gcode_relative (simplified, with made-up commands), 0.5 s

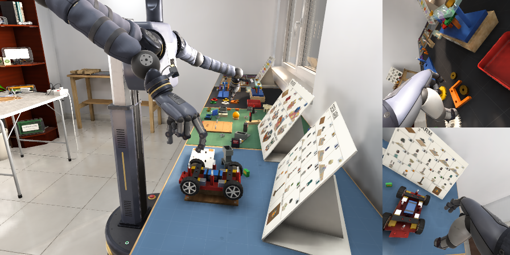R 279 -520 952, 0 0 -100, 94 -34 0, 76, tips 15 1 125, 24 92 125, 6 92 126, -10 40 66, -21 39 60. L 382 772 789, -27 4 -96, -14 -99 0, 45, tips 15 -6 124, 15 -88 125, 6 -44 74, -10 -41 66, -21 -39 60. Base. Camera 406 -1139 1216, -16 93 -33, 98 17 0

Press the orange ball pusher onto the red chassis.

T2 G91 G1 X1.5 Y-2.0 Z-23.3
